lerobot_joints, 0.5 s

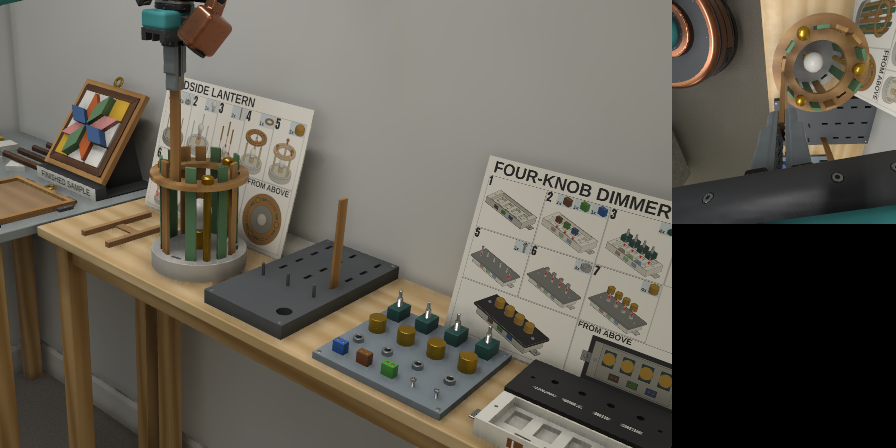R joints 22 -1 79 0 101 67, 591 -213 359, 0 0 -100, 100 2 0, 5. Camera -409 -1043 619, 83 42 -36, 47 -88 7
{"j1.pos": 21.8, "j2.pos": -0.6, "j3.pos": 79.5, "j4.pos": -0.1, "j5.pos": 100.9, "j6.pos": 67.1, "grip.pos": 4}

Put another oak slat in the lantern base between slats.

{"j1.pos": 21.8, "j2.pos": -1.8, "j3.pos": 86.7, "j4.pos": -0.1, "j5.pos": 94.9, "j6.pos": 67.1, "grip.pos": 0}
